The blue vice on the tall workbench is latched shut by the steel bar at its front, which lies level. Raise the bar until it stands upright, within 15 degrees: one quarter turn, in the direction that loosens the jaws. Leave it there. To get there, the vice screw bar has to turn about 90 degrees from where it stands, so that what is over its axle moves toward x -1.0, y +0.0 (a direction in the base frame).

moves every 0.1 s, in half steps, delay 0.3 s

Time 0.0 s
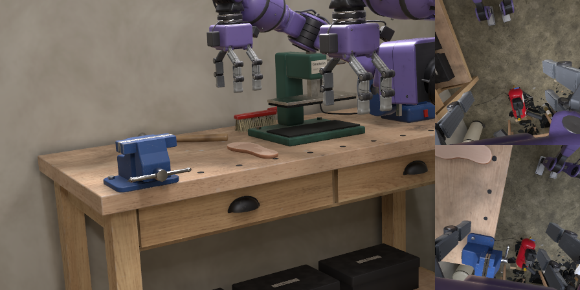C512 R507559688500600500548500412128e562528744 L562559585500600500548500412128e620511524

hold
L486508511503500503500
L460518530509500508500
L438528545513500513500
L423534554516500515500e461522517
L418538557517500517500e458524520
L418538560518500519500
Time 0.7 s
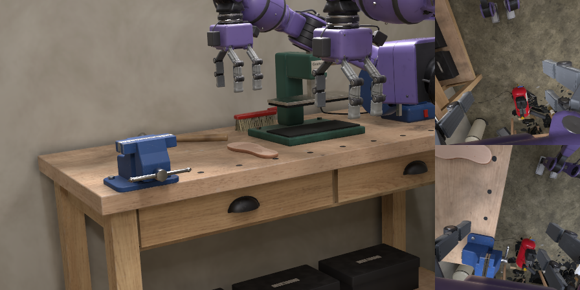C512 R507559688500600500548500412128e562528744 L552564592493600507548510413128e615514526

L418536560518500519500
L418536560519500518500
L418538560519500518500
L417538558519498521500e463536524
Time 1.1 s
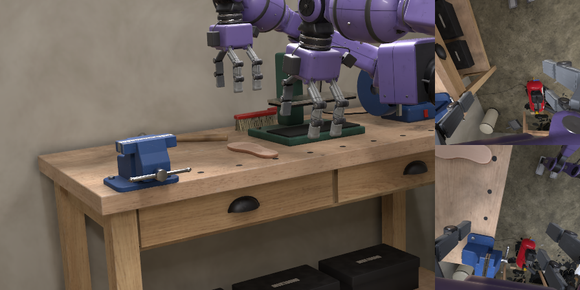C512 R507559688500600500548500412128e562528744 L534572605481596520545527415128e604520531

L415536560519498521500
L418536560519500518500
L418536560519500518500
L417536558518500519500
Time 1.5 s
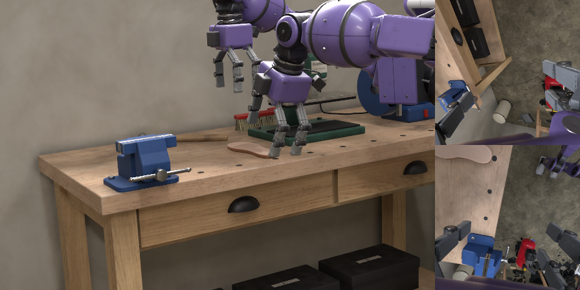C512 R507559688500600500548500412128e562528744 L516580618469589533541544420128e595529537

L418536560519498521500
L418536560519498521500e465552543
L417536558518500519500e469548547
L417536558518500519500e470556553
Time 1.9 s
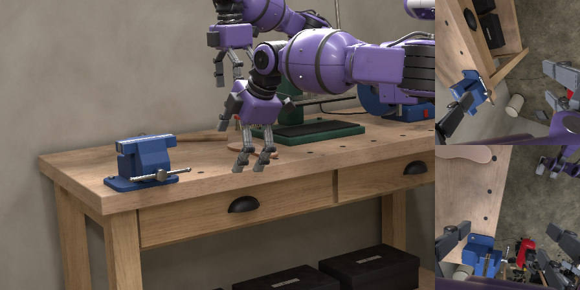C512 R507559688500600500548500412128e562528744 L497589632458579544534559427128e586541546

L426532553516498518500
L440526542514498514500
L463516527510498510500
L484506510
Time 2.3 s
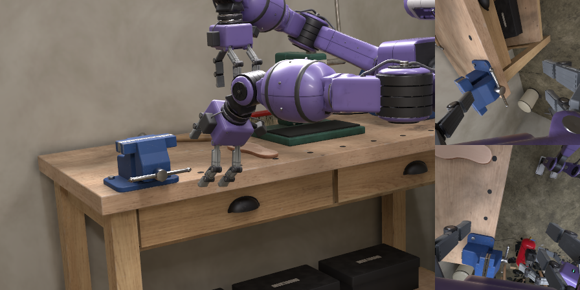C512 R507559688500600500548500412128e562528744 L480596644449568554526571435128e579552558

hold
hold
L499506502
L495528516
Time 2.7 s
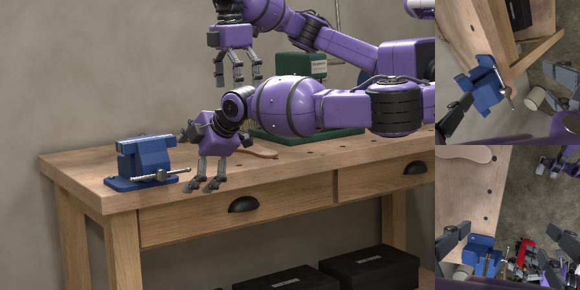C512 R507559688500600500548500412128e562528744 L477597646447564555524574437128e577556562

L492550529
L490560528
L492560519
L496554512
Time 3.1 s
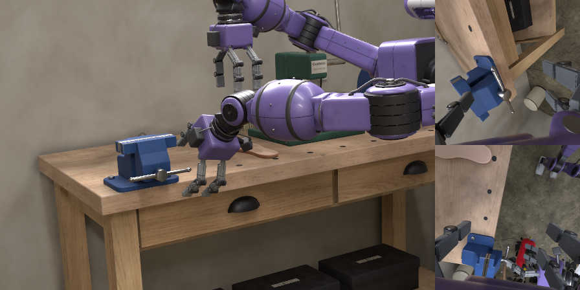C512 R507559688500600500548500412128e562528744 L476605650447564555524574437128e576560565

L499550507
L500554503
L499558502
L491566492
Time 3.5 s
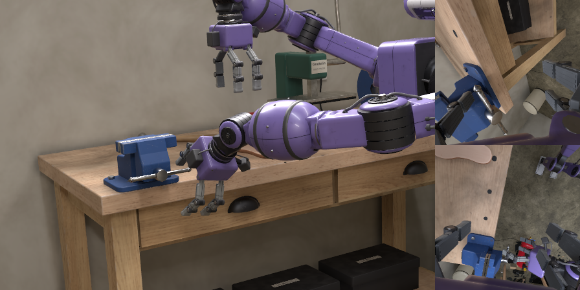C512 R507559688500600500548500412128e562528744 L475616652447564555524574437128e576567570

L480566486
L466560478
L460550473
L462536474
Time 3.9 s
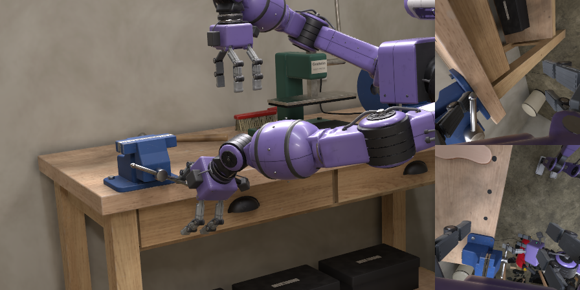C512 R507559688500600500548500412128e562528744 L472628652447564555524574437128e577575575

L471524479
L483512486
hold
hold
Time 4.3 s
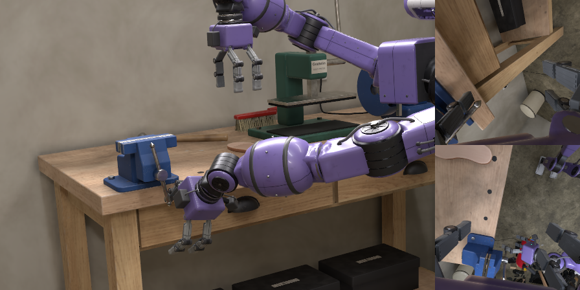C512 R507559688500600500548500412128e562528744 L465636647447564556524574437128e576580587

hold
hold
L516492503
L534486502
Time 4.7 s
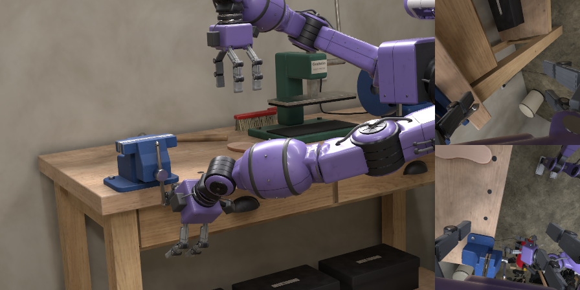C512 R507559688500600500548500412128e562528744 L464636647447564555524574437128e576580588

L550480486
L554472469
L555468452
L554468440
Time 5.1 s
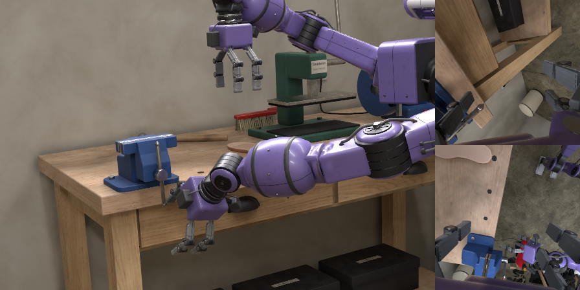C512 R507559688500600500548500412128e562528744 L471634646446564554524574437128e578579574

L548470438
L538476446
L522488469
hold
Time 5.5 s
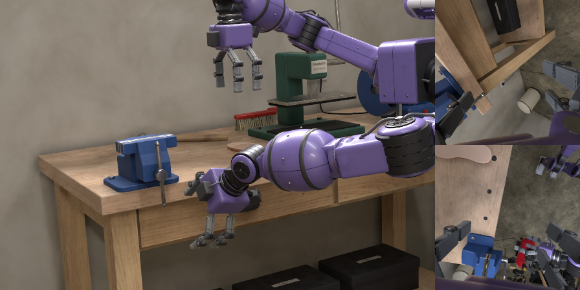C512 R507559688500600500548500412128e562528744 L482627634446564554524574437128e584573553

hold
hold
hold
hold
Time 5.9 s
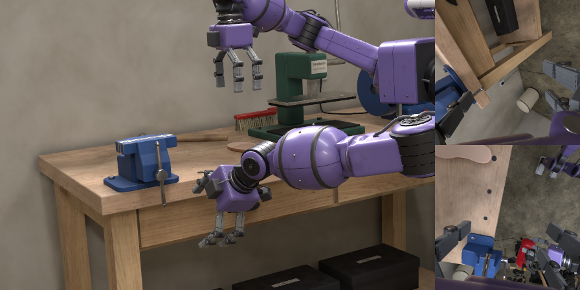C512 R507559688500600500548500412128e562528744 L485625630446564555524574437128e586572548

L500500500
hold
hold
hold
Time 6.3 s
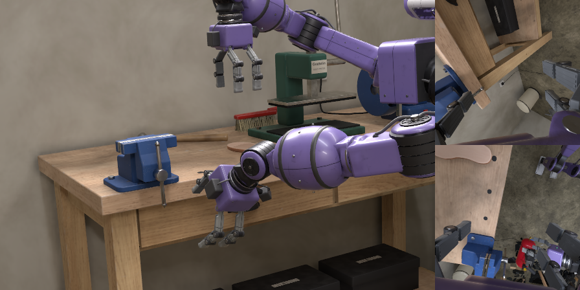C512 R507559688500600500548500412128e562528744 L485625630447564555524574437128e586572548

hold
hold
hold
hold
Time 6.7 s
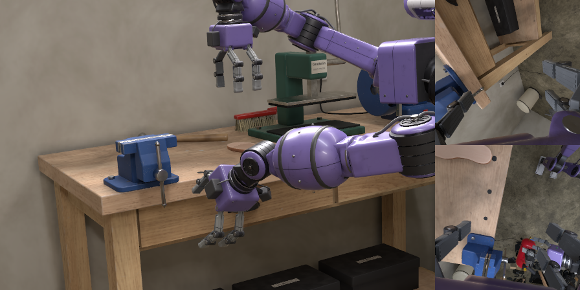C512 R507559688500600500548500412128e562528744 L485625630447564555524574437128e586572548

done
